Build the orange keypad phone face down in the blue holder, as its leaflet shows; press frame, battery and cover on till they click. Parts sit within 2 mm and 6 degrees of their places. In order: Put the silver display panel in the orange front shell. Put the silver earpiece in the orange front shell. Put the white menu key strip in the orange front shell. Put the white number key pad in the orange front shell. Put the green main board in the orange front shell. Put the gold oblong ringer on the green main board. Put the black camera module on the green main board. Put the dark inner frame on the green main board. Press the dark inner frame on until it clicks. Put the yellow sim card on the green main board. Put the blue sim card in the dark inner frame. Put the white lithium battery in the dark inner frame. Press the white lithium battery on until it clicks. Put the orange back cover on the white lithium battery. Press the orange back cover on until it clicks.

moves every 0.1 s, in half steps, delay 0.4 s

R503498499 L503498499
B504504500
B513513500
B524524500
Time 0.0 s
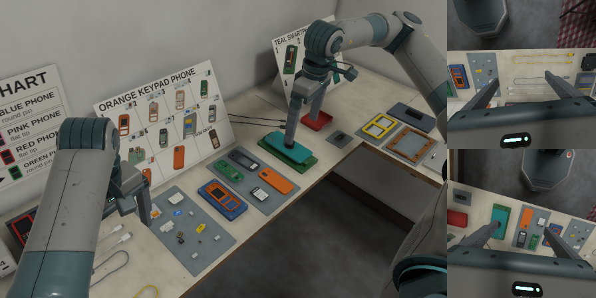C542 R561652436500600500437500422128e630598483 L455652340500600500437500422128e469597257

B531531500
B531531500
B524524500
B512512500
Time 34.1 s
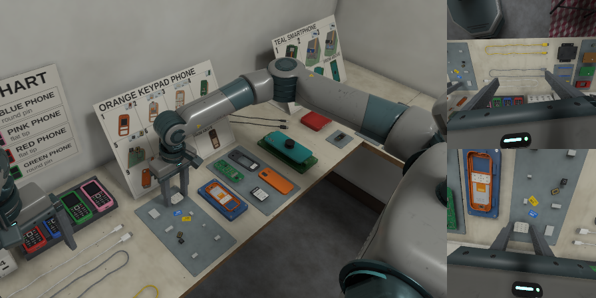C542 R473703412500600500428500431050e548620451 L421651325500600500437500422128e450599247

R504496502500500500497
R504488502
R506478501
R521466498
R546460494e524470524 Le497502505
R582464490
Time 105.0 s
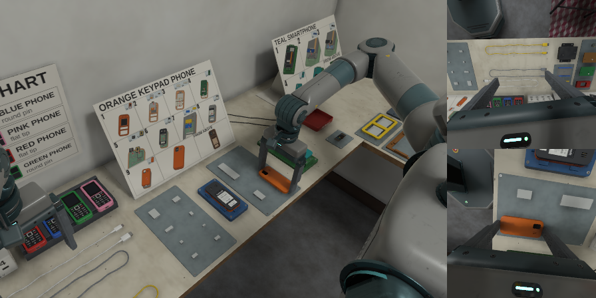C542 R550701435500600500431500572117e618618483 L421651326500600500437500422128e450599247

R393486450
R391490446
R389494445
R392498447501498503500
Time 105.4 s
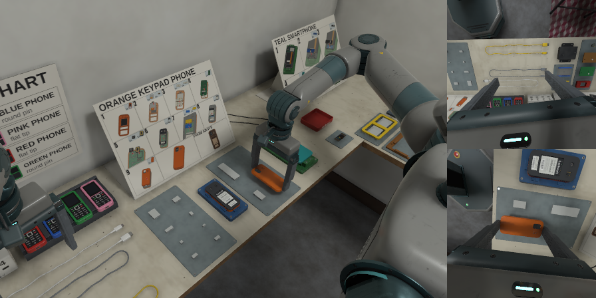C542 R542696431500600500431500572117e610615483 L421651326500600500437500422128e450599247

R396500449e390504455
R410504456e406502456
R431506464
R456508477
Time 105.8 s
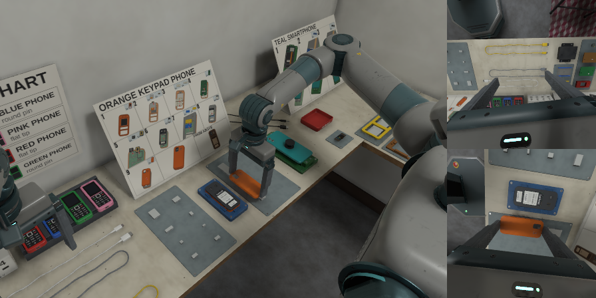C542 R524695422501600500431501572117e590614478 L421651326500600500437500422128e450600247

R479504489499500502500
hold
hold
hold
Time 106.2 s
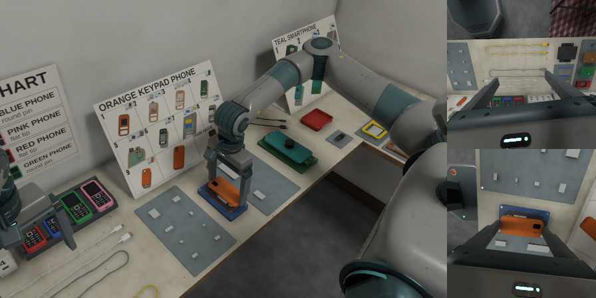C542 R509696415500600500430500572117e574614471 L421652325500600500437500422128e450599247

hold
R503504499
R502508501
R502512501
R502512501
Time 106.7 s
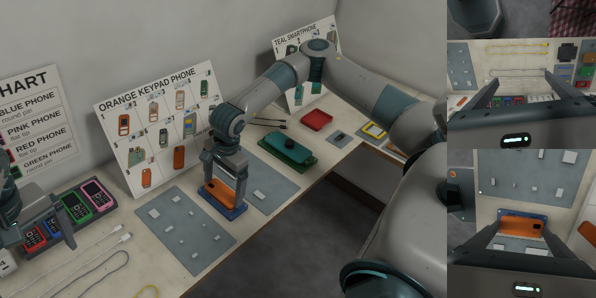C542 R507696414500600500430500572117e571614469 L421651326500600500437500422128e450599247

R503510499
R503508499
hold
hold
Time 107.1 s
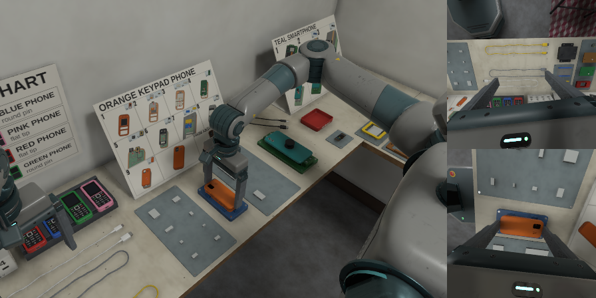C542 R507698414500600500430500572117e571615469 L421651325500600500437500422128e450599247

R503502499500500500510
hold
hold
R502498501
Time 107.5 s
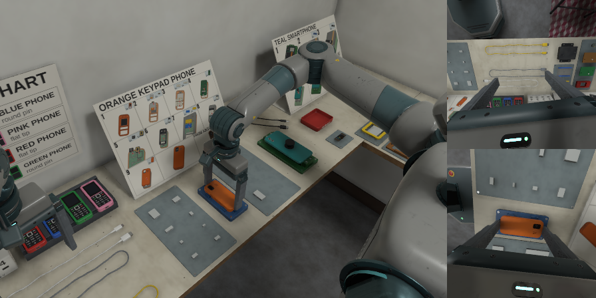C542 R507699414500600500430500572117e571616469 L421651325500600500437500422128e450599247

hold
R502496501500500500492
hold
hold
hold
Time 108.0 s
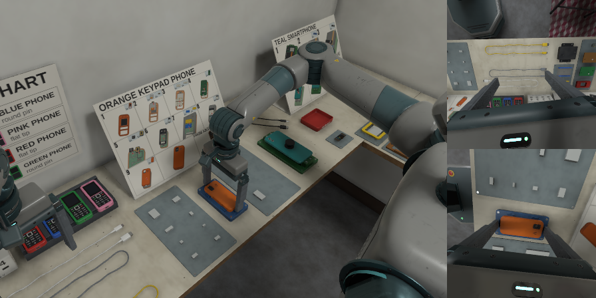C542 R507699414500600500430500572127e570616469 L421651326500600500437500422128e450599247

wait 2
R504494500
R504488500
R504484500
R502482501500500500460
R503486499500500500460
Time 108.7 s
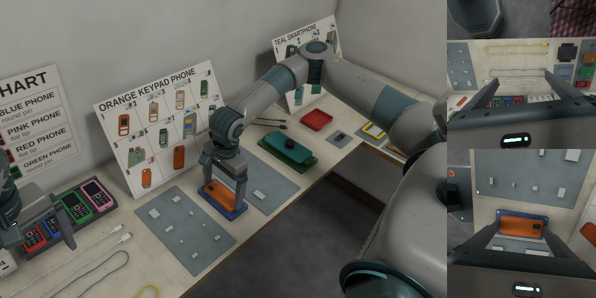C542 R507699414500600500430500572119e570616469 L421651325500600500437500422128e450599247

R503490499500500500460
R503496499500500500471
R502502501
R502508501
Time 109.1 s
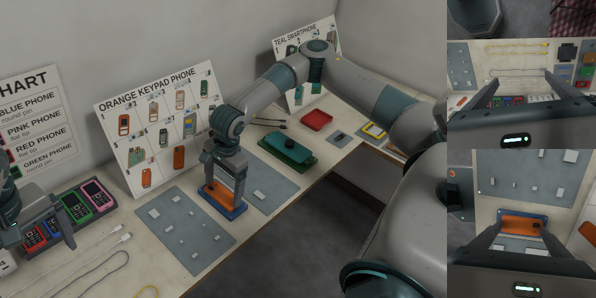C542 R507697414500600500430500572091e571615469 L421651325500600500437500422128e450599247

R503512499
R503516499
R503518499
R502520501
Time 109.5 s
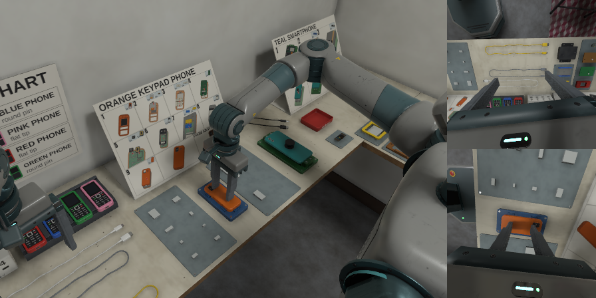C542 R507696414500600501430500572050e571614469 L421651325500600500437500422128e450599247

R502526501
R502528501
R502528501
hold
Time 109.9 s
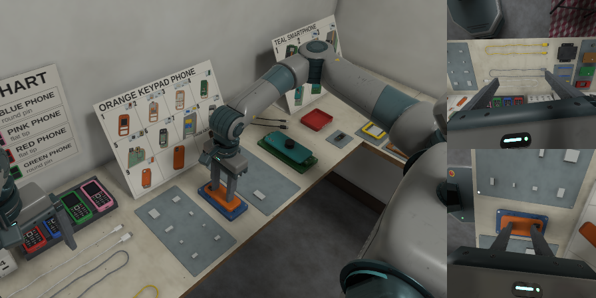C542 R507698414500600501430500572050e570616469 L421651325500600500437500422128e450599247

hold
R502522501
R502512501
R502496501
R504480500
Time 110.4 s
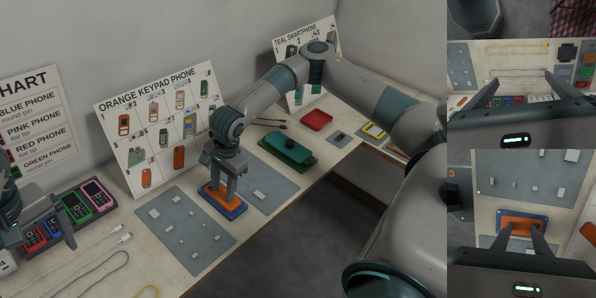C542 R507698414500600500430500572050e570616469 L422651325500600500437500422128e450599247

R513462496499500502500
R527442491
R548420484
R562402480500500500540e532436512
R570392478500500500540e538428513
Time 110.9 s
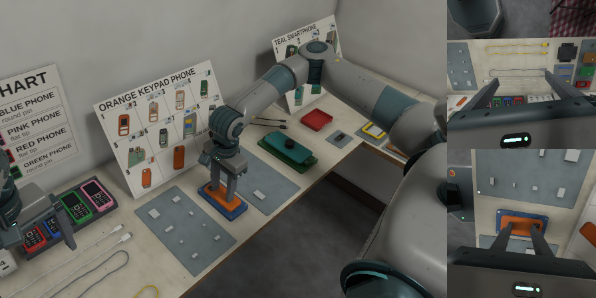C542 R507698414501600500430500572050e570616469 L421652326500600500437500422128e450599247

R569394479500500500540e537428508
R558412483499500497538
R545436487499500497500
R527462491
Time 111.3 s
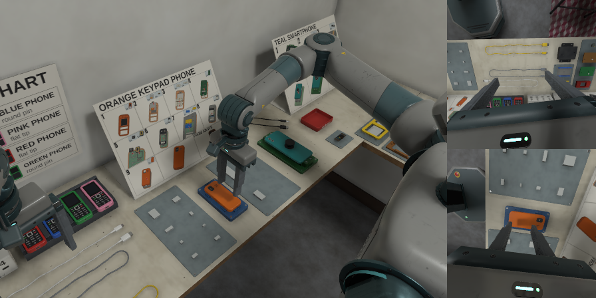C542 R513687412499600500430500572068e574609471 L421651325500600500437500422128e450599247

hold
hold
hold
hold
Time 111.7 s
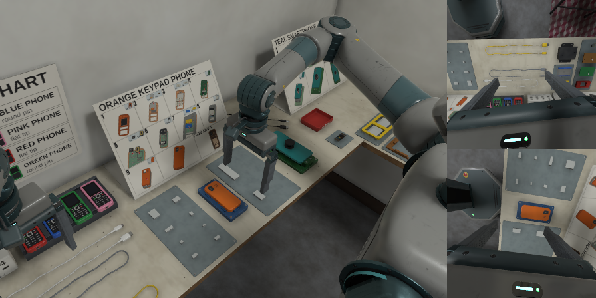C542 R522672409499600500430500572128e580599472 L421651325500600500437500422128e450599247

hold
hold
hold
hold
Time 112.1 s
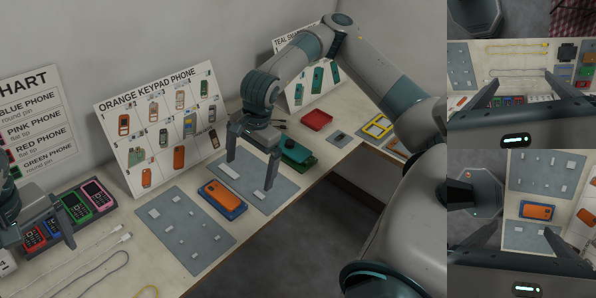C542 R524670409500600500430500572128e580597472 L421651326500600500437500422128e450599247

hold
hold
hold
hold
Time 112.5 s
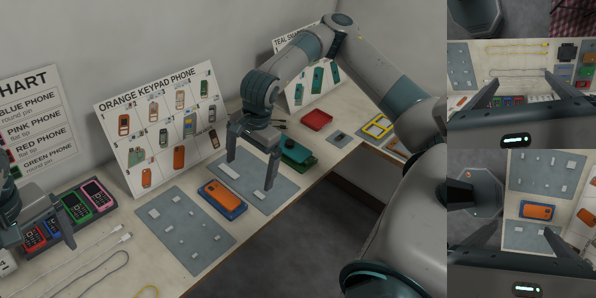C542 R524670409500600500430500572128e580597472 L421651326500600500437500422128e450599247

hold
hold
hold
hold
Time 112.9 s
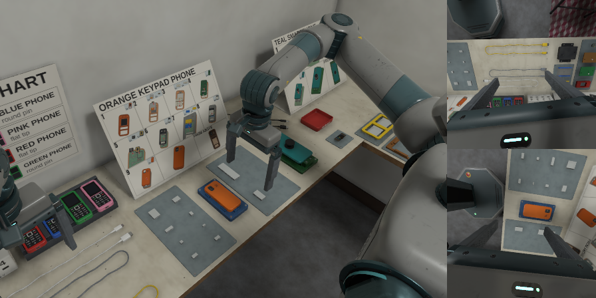C542 R524670409500600500430500572128e580597472 L421651326500600500437500422128e450599247

done
